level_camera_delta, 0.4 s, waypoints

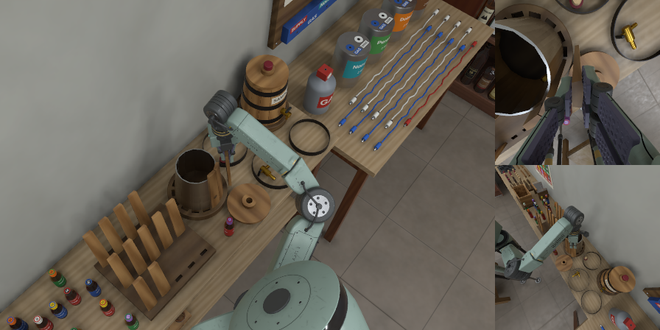R 8 1286 781, 8 100 2, 98 -9 20, 10. Base. Camera 1496, 5 86 50, 100 -6 0

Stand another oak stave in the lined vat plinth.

R492500498500500500490 B500500500
